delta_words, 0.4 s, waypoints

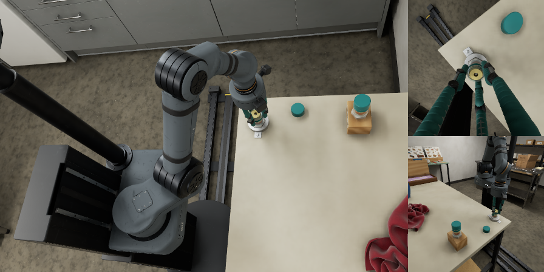R -129 1055 535, -1 100 0, 100 1 5, 40. Base. Camera 1116, -26 88 40, 96 28 0

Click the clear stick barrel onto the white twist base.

R down 10 tipaway 0 close 9 B500499500
